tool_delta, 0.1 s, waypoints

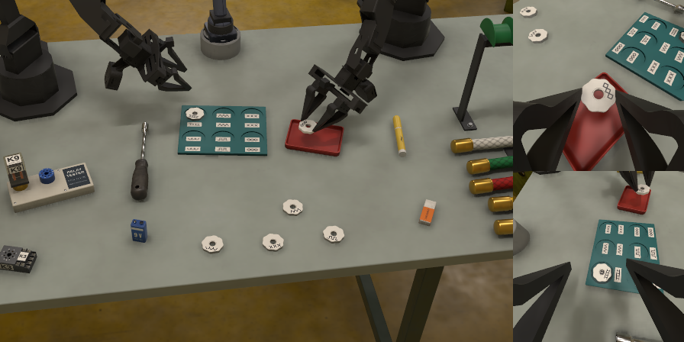R -126 997 1310, 68 72 15, 21 0 -98, 66. L 153 1051 1237, -55 74 -39, -57 1 82, 39. Camera 1105, 2 70 72, 100 -3 0

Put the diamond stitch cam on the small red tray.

R500500500500499502499 L478501496502500496496
